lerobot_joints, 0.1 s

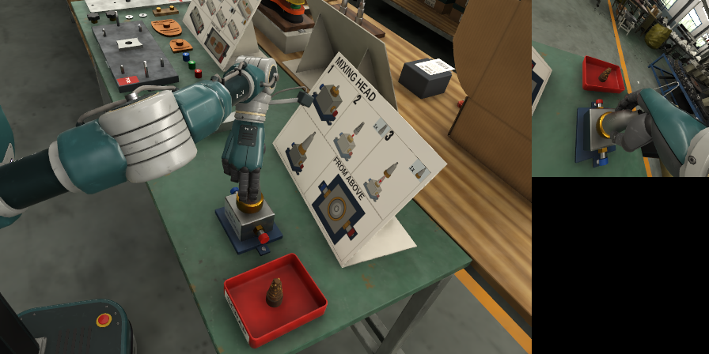R joints 111 1 -118 67 111 -111 163, 552 -8 127, -1 1 -100, -31 -95 0, 35, tips 14 23 124, 24 73 125, 6 72 125, -10 43 56, -22 41 51. Torso joints 580. Camera 421 -574 723, 20 69 -70, 98 -21 7
{"j1.pos": 111.0, "j2.pos": 1.2, "j3.pos": -117.5, "j4.pos": 66.7, "j5.pos": 111.0, "j6.pos": -111.1, "j7.pos": 163.4, "grip.pos": 36, "thumb_x.pos": 13.9, "thumb_y.pos": 23.0, "thumb_z.pos": 123.8, "index_x.pos": 23.9, "index_y.pos": 73.2, "index_z.pos": 125.2, "middle_x.pos": 5.6, "middle_y.pos": 72.1, "middle_z.pos": 125.0, "ring_x.pos": -10.2, "ring_y.pos": 43.4, "ring_z.pos": 55.8, "little_x.pos": -21.8, "little_y.pos": 41.4, "little_z.pos": 50.9, "t1.pos": 579.6}

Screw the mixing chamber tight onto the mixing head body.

{"j1.pos": 111.0, "j2.pos": 1.0, "j3.pos": -117.8, "j4.pos": 66.3, "j5.pos": 111.0, "j6.pos": -110.9, "j7.pos": 164.0, "grip.pos": 37, "thumb_x.pos": 14.3, "thumb_y.pos": 21.9, "thumb_z.pos": 123.8, "index_x.pos": 23.9, "index_y.pos": 74.1, "index_z.pos": 125.2, "middle_x.pos": 6.0, "middle_y.pos": 73.0, "middle_z.pos": 125.0, "ring_x.pos": -10.3, "ring_y.pos": 43.1, "ring_z.pos": 55.7, "little_x.pos": -21.1, "little_y.pos": 40.8, "little_z.pos": 51.5, "t1.pos": 579.6}
